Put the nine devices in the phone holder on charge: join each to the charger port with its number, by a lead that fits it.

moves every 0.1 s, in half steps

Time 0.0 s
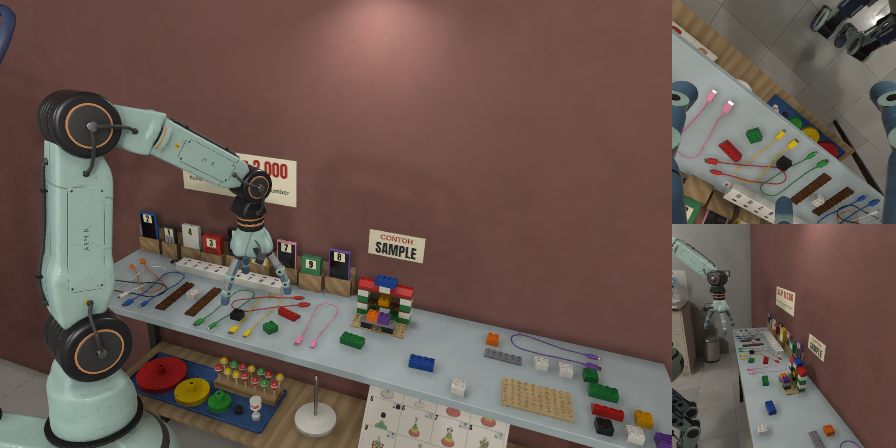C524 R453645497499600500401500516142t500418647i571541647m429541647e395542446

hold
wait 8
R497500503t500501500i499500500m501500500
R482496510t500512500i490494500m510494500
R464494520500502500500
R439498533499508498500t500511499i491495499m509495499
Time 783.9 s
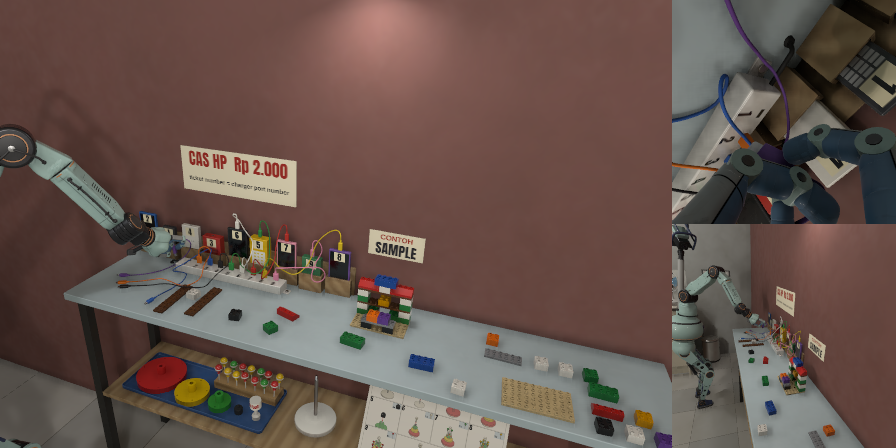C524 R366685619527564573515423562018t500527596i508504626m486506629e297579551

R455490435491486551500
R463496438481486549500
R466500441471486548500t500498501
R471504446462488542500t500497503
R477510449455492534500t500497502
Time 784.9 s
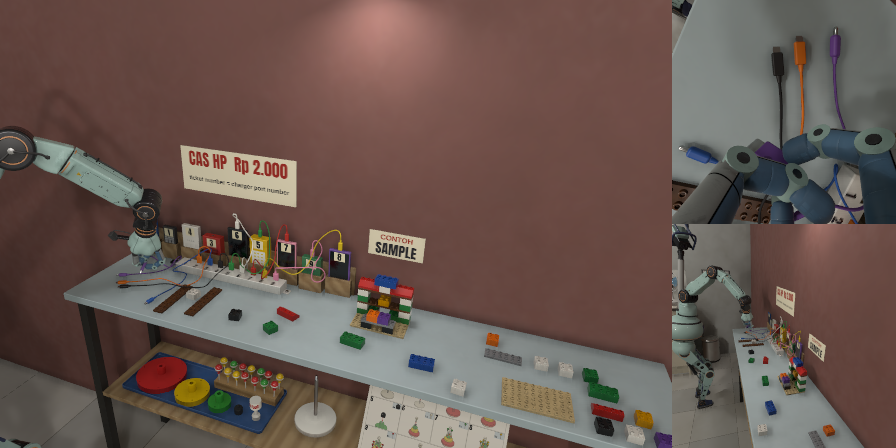C524 R350689590473595518539494592016t500524597i508504626m486506630e300582549

R486520467443502500500t500504502
R485524469446502496500t500505501
R486526467445502492500
R486532465449502491500t500503498
R488538467455502492500t500499499
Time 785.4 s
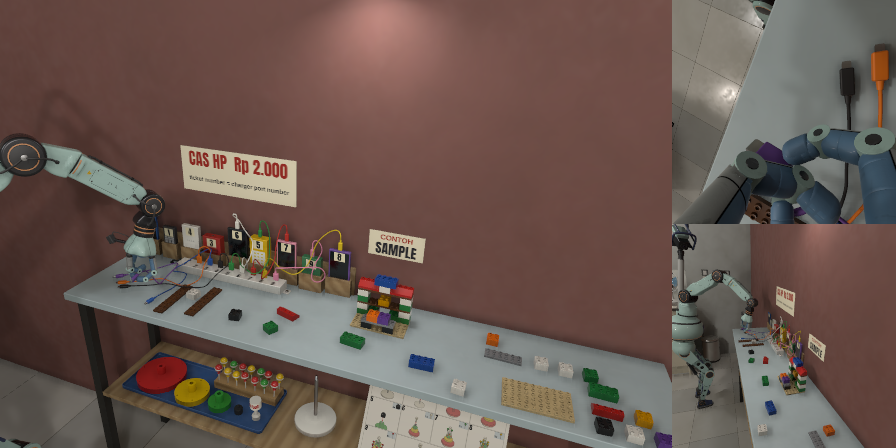C524 R346695580477593471542536583019t500529598i507504626m486506630e299589559

R489540473470502497500t500497502
R493536480487502502500
R498532487
R499528496498500502500t500500499
R500516502t500500498
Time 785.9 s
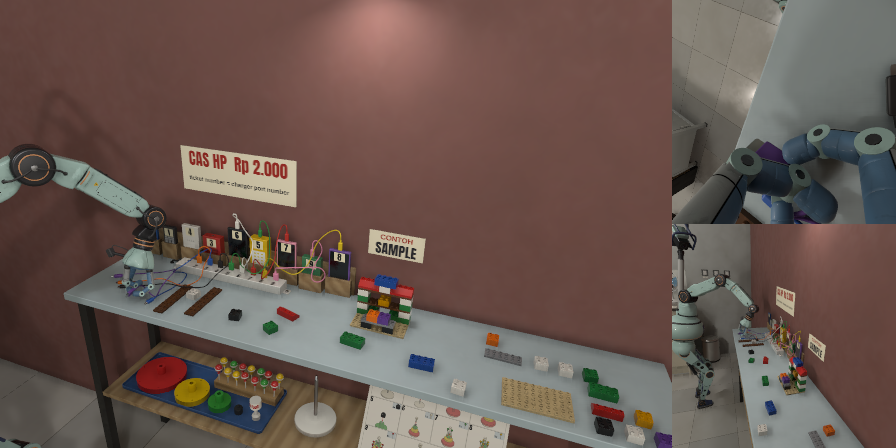C524 R344704575477588459543547577018t500527598i507504626m486506630e301596563

hold
Rt500501500
R500500498t500501502
Rt500499499
hold
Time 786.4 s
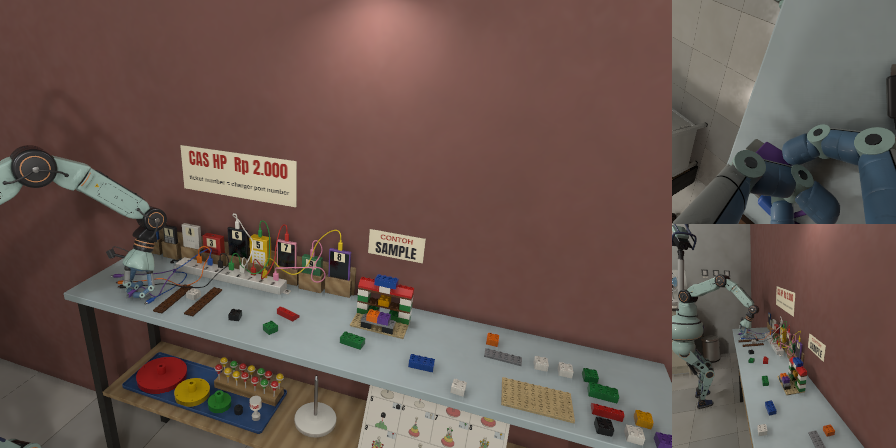C524 R344705575477588459543547577018t500528597i507504626m486506630e301597563

Rt500468530i512508508m497504503
Rt500434537i518511509m492507504
Rt500437533i519512508m491508503
Rt500466512i508505502m494505501
Rt500499501i500500499m498501500
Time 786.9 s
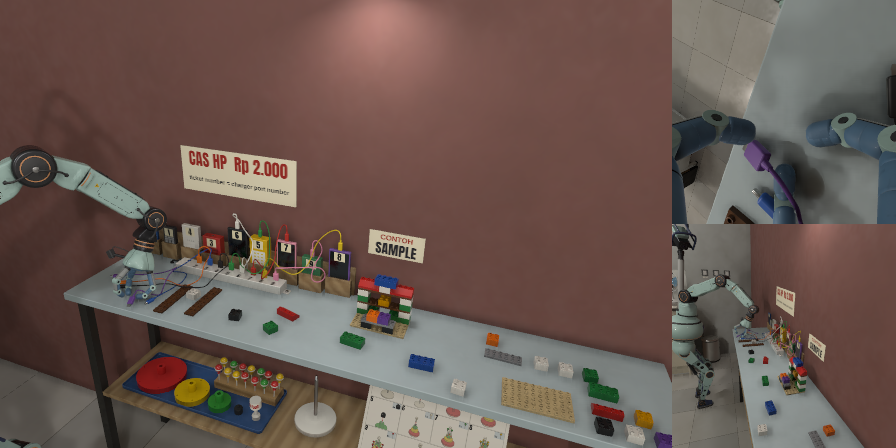C524 R344705575477588459543547577043t500465634i525514634m478513633e301597563

Rt500510499m501499499
Rt500508499i497498499
Rt500504499
hold
hold
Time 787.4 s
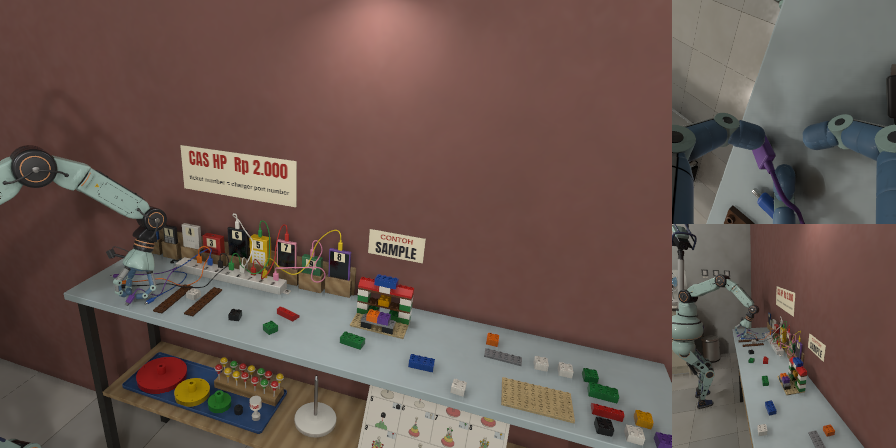C524 R344705575477588459543547577033t500475633i521512633m479513632e301597563

R500496500
R500486500
R502472502
R502462509
R504456513
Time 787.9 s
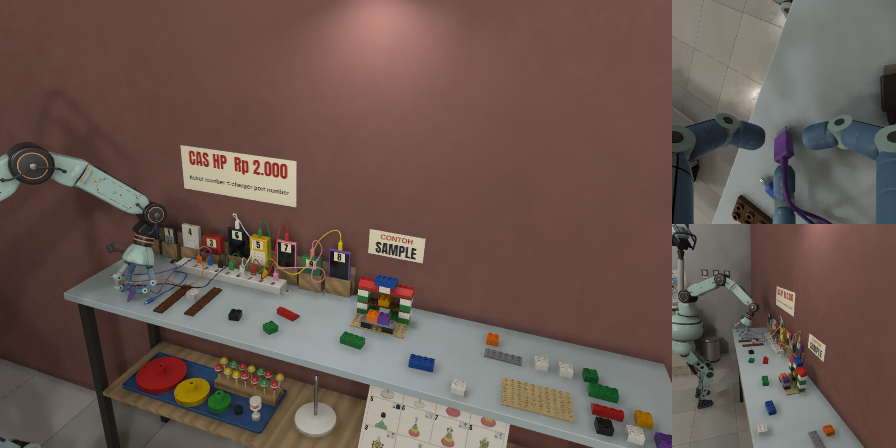C524 R345699576477588459543547577033t500475632i521512633m479513632e300594562

R504454513
R504464509
R501484504
hold
hold
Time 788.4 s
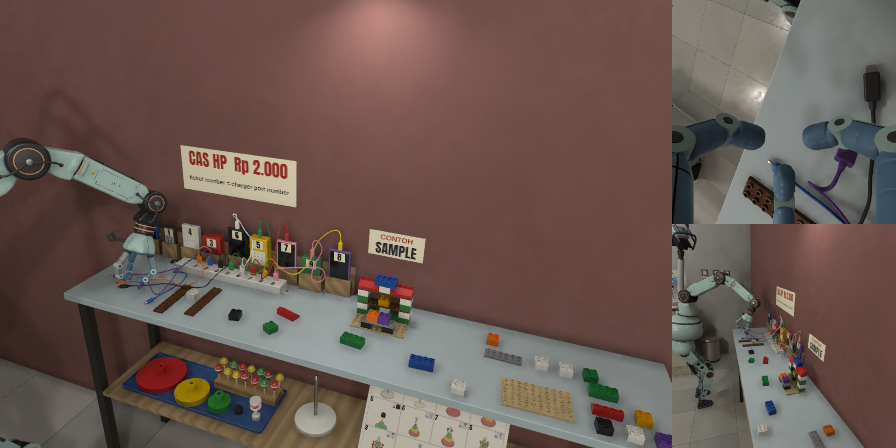C524 R345692578477588459543547577033t500475632i521512633m479513632e298592562

hold
hold
hold
hold
hold
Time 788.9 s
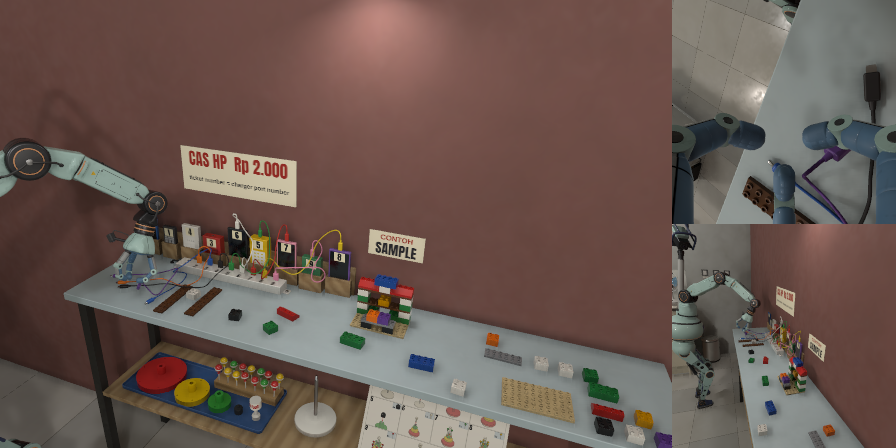C524 R345692578477588459543547577033t500475632i521512633m479513632e298592562

hold
hold
hold
hold
hold
